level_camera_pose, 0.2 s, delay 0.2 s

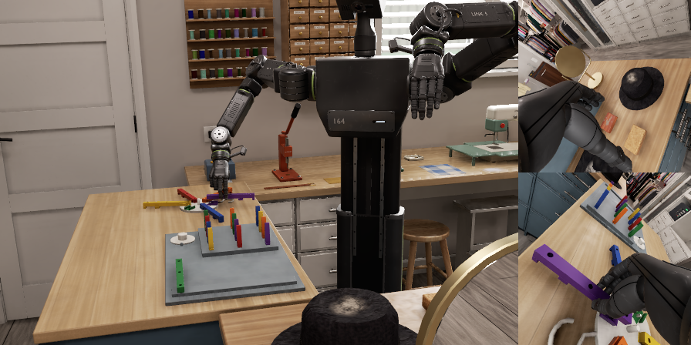R -135 516 1761, 0 100 -2, -4 -2 -100, 12, tips 13 28 105, 19 52 107, 3 52 107, -8 34 56, -18 33 50. L 326 162 1125, 0 100 0, 33 0 94, 81, tips 13 10 103, 18 -89 104, 3 -90 105, -11 -90 102, -24 -88 86. Base. Camera 557, -1 24 97, 100 4 0
R466629690500600498496498400012t500500500i500500500m500500500r500500500l500500500 L582540531500600500533500594081t500500500i500500500m500500500r500500500l500500500 B500500500

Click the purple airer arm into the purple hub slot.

R466630690501600498495499400000t500512497i500495499m500495498l501500500
